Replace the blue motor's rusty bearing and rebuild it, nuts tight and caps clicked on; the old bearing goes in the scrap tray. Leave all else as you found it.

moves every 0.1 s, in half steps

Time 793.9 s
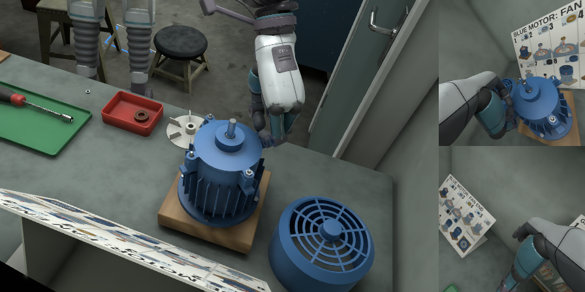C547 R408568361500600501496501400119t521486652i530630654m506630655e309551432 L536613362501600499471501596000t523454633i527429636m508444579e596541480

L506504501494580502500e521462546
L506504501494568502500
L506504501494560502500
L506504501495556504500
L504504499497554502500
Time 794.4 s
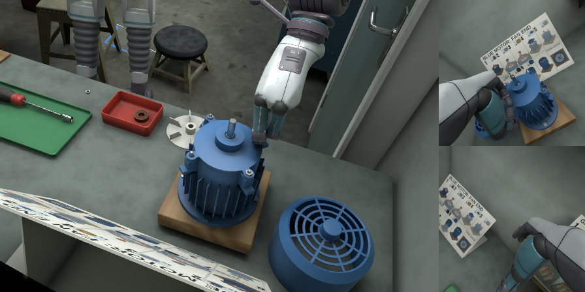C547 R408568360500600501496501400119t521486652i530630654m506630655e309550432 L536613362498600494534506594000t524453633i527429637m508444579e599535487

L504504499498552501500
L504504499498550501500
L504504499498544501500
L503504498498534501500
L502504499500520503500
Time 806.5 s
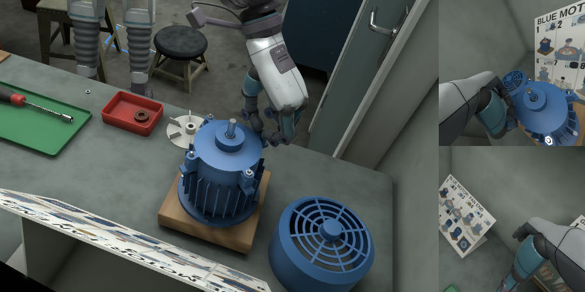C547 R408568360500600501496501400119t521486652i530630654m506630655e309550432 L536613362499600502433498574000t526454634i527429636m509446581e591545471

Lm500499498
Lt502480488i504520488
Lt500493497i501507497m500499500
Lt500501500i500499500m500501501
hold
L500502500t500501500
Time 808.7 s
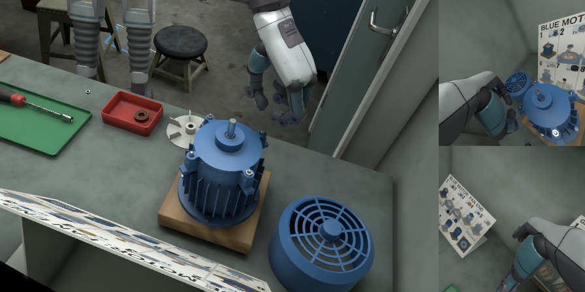C547 R408568360500600501496501400119t521486652i530630654m506630655e309550432 L537605366499600502433498574003t524458634i526424636m509445593e593541475

hold
hold
hold
L497510492500490500500
L494522485501478502500
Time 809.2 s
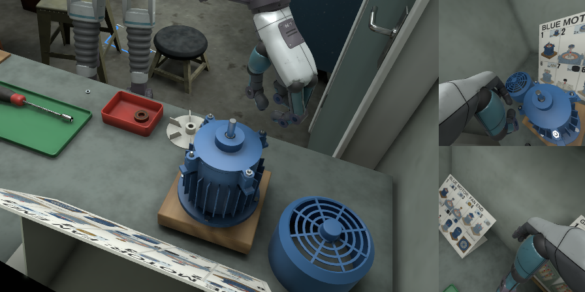C547 R408568360500600500496500400119t521486652i530630654m506630655e309550432 L537605366499600502431498572003t524458634i526424636m509445593e593542473

L492532481501474502500
L492532481501474502500
L493528490500482500500e484514474
L499522498
L501512502
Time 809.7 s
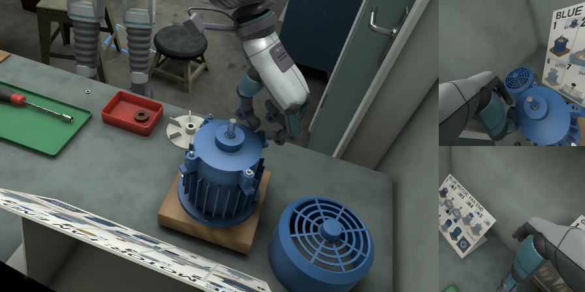C547 R408568360500600501496501400119t521486652i530630654m506630655e309550432 L535613362497600502419496559003t524458634i526424636m509445593e588547466

hold
L500500500
hold
hold
hold
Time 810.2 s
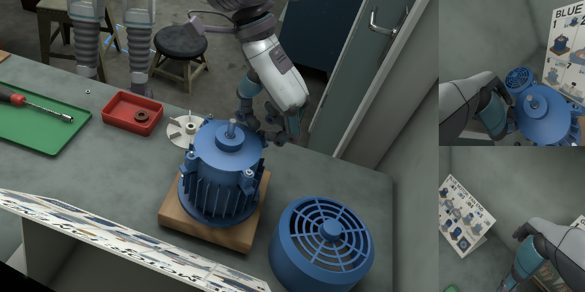C547 R408568360500600501496501400119t521486652i530630654m506630655e309550432 L535614362497600502419497559003t524458634i526424636m509445593e588547466

hold
L500500500t500497500i501504500
Lt500495500i501505500
Li501506500
Lt500496500i501506500
Lt500496499i500500499
L498502501501502502500t500496497i500505497m500500499
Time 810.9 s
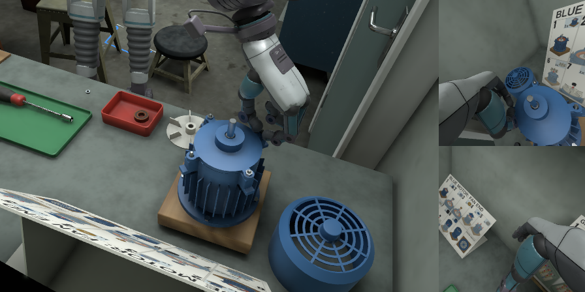C547 R408568360500600501496501400119t521486652i530630654m506630655e309550432 L536613362497600502419497559000t524454634i527429637m509445593e588547466

L498502501500508500500t502486492i503515491m500500496
L500500500499520498500t503479486i505524485
L500500500496558498500t504475484i504526482m500500496
L500500500495592496500t504474483i501526482m500500496
L504502502492600496500m500500496
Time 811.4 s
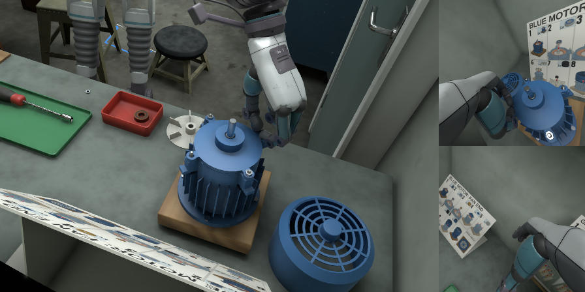C547 R408568360500600501496501400119t521486652i530630654m506630655e309550432 L535613362500600501449499586000t525454634i528429637m509445588e593543475

L504502502492594499500t504473482i505527481m500500496
L504504502493586500500m500500496e525462551
L503504500494576502500
L502504499495556504500m500500496
L500504500497528502500
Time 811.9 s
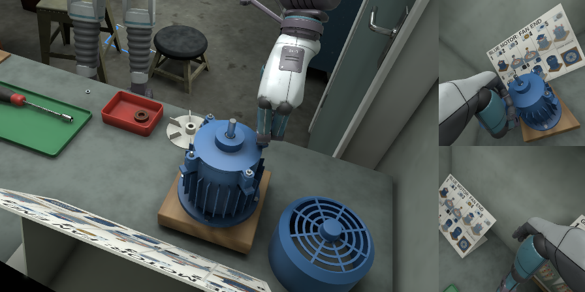C547 R408568360500600501496501400119t521486652i530630654m506630655e309551432 L536613362499600495519505598000t528453634i527429637m509445582e599535487

hold
Lm500499498
hold
Lt499485491i503516490m500500499
Lt500499499i500502499m500501501
Lt500501500i500499500
hold
Lt500501500i500498500
Lt500502500
Lt500505500i499494501
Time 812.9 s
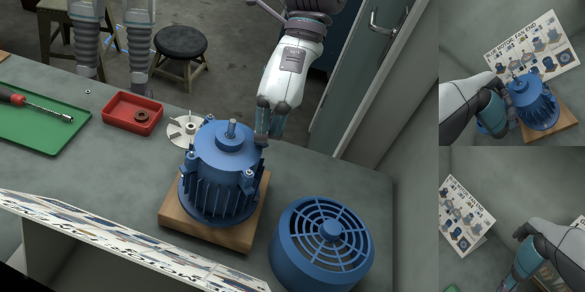C547 R408568360500600501496501400119t521486652i530630654m506630655e309551432 L536613362499600494523506597000t528455634i527428636m509445580e599535487

Lt498504500i499494500m500501506
Lt497502500m500500507
Lm500500508
Li500498500m500500507
Lt499500499i500499500m500500506
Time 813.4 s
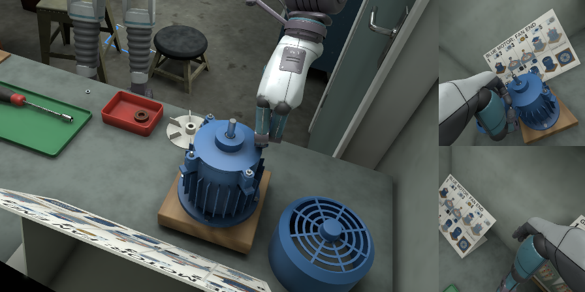C547 R408568360500600501496501400119t521486652i530630654m506630655e309551432 L536614362499600494523506597003t525458634i527423635m509446589e599535487

L502492499
L506476501i499500500
L512462503i500502500
L519458506
L519468506
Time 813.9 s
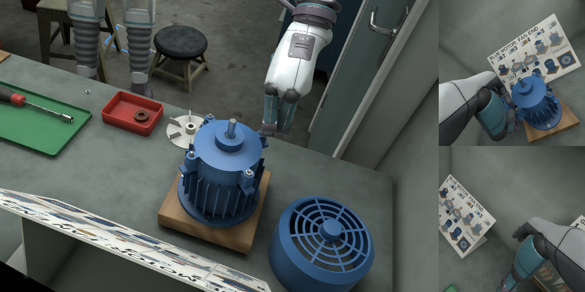C547 R408568360500600501496501400119t521486652i530630654m506630655e309550432 L538607362499600494523506597003t525458633i526424635m509446592e600533490

L511486505i500501500
L503498500
hold
hold
hold
